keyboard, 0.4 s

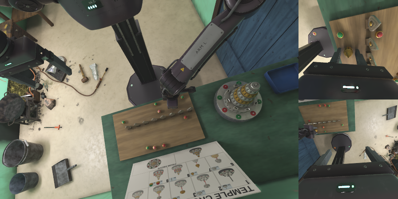R -359 322 197, 0 100 0, -97 0 -24, 110. L -18 750 233, 0 100 0, -2 0 -100, 45. Base. Camera 778, -18 93 32, 98 19 0

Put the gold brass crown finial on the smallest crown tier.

L> a1 f1 x40
